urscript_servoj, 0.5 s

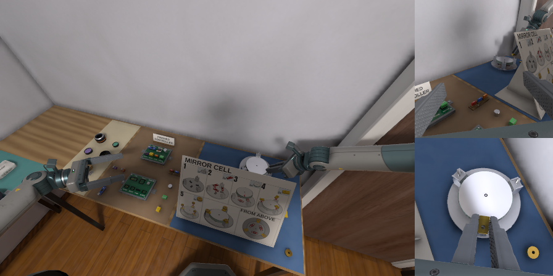R joints 81 54 -125 104 -126 22 27, 593 -276 857, 36 37 -86, 71 -70 0, 17. L joints -9 55 -5 89 -39 61 -87, 503 378 971, 43 -89 -16, -86 -46 22, 128. Torso joints 846. Base. Camera 133 4 1569, 67 3 -74, 5 -100 0
servoj([1.4176, 0.9450, -2.1830, 1.8141, -2.2010, 0.3804, 0.4762]) # right
rq_move(221) # right
servoj([-0.1499, 0.9609, -0.0839, 1.5456, -0.6726, 1.0697, -1.5253]) # left
rq_move(0) # left
set_torso([0.846])
set_base([0.000, 0.000, 0.0000])

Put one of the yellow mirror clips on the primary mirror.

servoj([1.3794, 0.9327, -2.1672, 1.7872, -2.2208, 0.3719, 0.4830]) # right
rq_move(255) # right
set_base([0.000, 0.000, 0.0003])
